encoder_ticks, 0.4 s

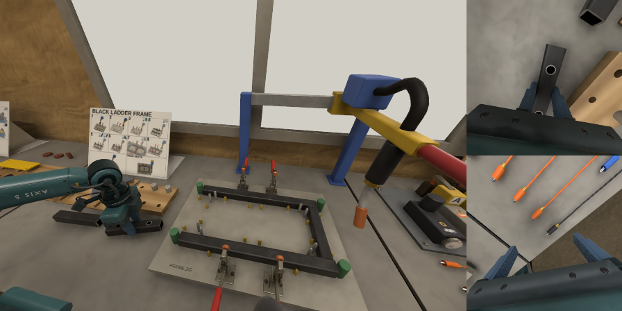R joints 103 126 -99 129 -95 95 -147, 192 -496 73, 1 0 -100, -50 -87 0, 110. L joints 107 84 -122 120 -95 76 -37, 346 378 12, -1 -1 -100, 95 30 -1, 30. Torso joints 377. Base. Camera 117 17 464, 83 16 -54, 19 -98 0
3217,3476,926,3511,970,3133,377,110,3265,3002,659,3411,962,2913,1630,30,377,0,0,2048

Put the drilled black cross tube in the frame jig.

3217,3476,926,3510,970,3132,377,110,3332,2984,758,3442,1055,3046,1600,19,377,0,0,2048
